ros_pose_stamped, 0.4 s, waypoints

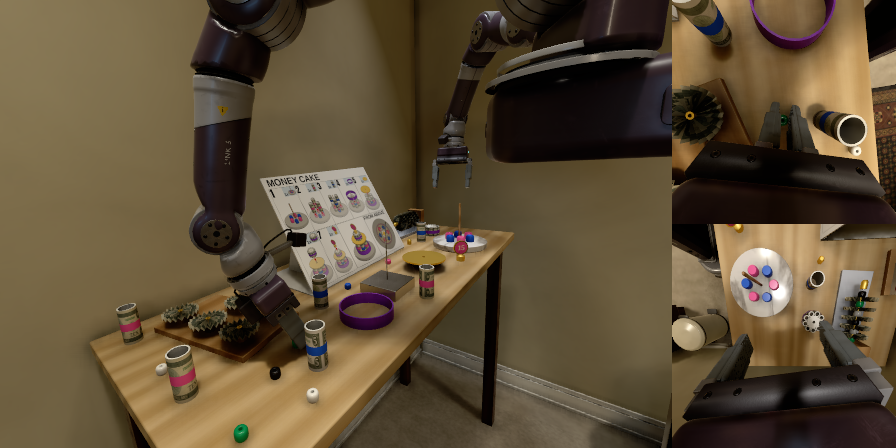R 405 -462 987, -3 24 -97, 99 16 1, 94. L 376 285 821, -14 -42 -90, -95 32 0, 15. Base. Camera 26 567 1097, 65 -73 -21, -76 -65 -7
right_pose: {position: {x: 0.4051, y: -0.4625, z: 0.9867}, orientation: {x: -0.643, y: -0.757, z: -0.080, w: 0.091}}
right_gripper: {position: 0.0940}
left_pose: {position: {x: 0.3756, y: 0.2849, z: 0.8207}, orientation: {x: 0.569, y: -0.791, z: 0.130, w: 0.184}}
left_gripper: {position: 0.0147}
base: {forward: 0.0000, left: 0.0000, turn_left: 0.000}

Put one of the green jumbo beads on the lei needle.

right_pose: {position: {x: 0.4052, y: -0.4623, z: 0.9868}, orientation: {x: -0.643, y: -0.757, z: -0.080, w: 0.091}}
left_pose: {position: {x: 0.3759, y: 0.2634, z: 0.8743}, orientation: {x: 0.569, y: -0.791, z: 0.130, w: 0.184}}
left_gripper: {position: 0.0109}
base: {forward: 0.0001, left: -0.0001, turn_left: 0.000}
